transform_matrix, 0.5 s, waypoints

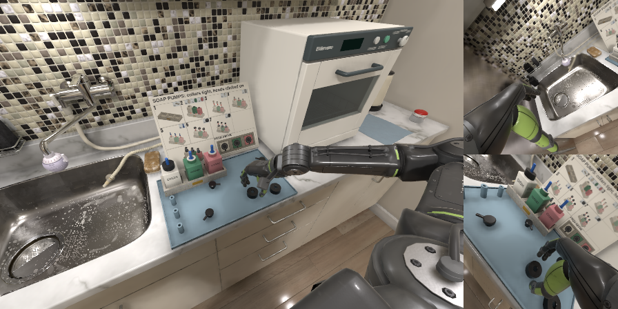R 416 -297 900, 0 0 -100, 96 27 0, 52, tips 15 13 124, 24 80 125, 7 80 126, -10 41 66, -22 39 59. L 363 421 1269, 0 0 -100, -100 0 0, 96, tips 15 12 123, 21 -106 124, 4 -106 125, -13 -107 122, -28 -104 102. Base. Head -28 41. Camera 95 -39 1406, 67 -35 -66, -47 -88 0
right matrix: -0.273 0.962 0.004 0.416 0.962 0.273 0.001 -0.297 0.000 0.004 -1.000 0.900; gripper: 0.052; thumb: 0.015 0.013 0.124; index: 0.024 0.080 0.125; middle: 0.007 0.080 0.126; ring: -0.010 0.041 0.066; little: -0.022 0.039 0.059
left matrix: 0.000 -1.000 -0.001 0.363 -1.000 0.000 -0.001 0.421 0.001 0.001 -1.000 1.269; gripper: 0.096; thumb: 0.015 0.012 0.123; index: 0.021 -0.106 0.124; middle: 0.004 -0.106 0.125; ring: -0.013 -0.107 0.122; little: -0.028 -0.104 0.102
base: 0.000 0.000 0.000
head: -0.489 0.717

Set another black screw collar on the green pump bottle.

right matrix: -0.289 0.957 -0.008 0.420 0.957 0.289 -0.003 -0.297 0.000 -0.009 -1.000 0.880; gripper: 0.028; thumb: 0.015 0.026 0.124; index: 0.024 0.068 0.125; middle: 0.007 0.067 0.126; little: -0.021 0.039 0.059
